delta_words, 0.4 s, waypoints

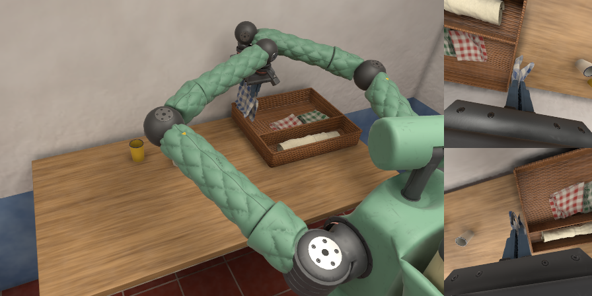R 115 746 1367, 2 100 -5, 93 0 38, 3. L 154 747 1277, -10 97 22, -92 -1 -39, 3. Base. Camera 1019, 2 63 78, 100 -4 0

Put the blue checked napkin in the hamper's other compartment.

R right 48 down 20 away 30 tipaway 0 close 1 L right 48 down 19 away 29 tipaway 0 open 2 B500500500
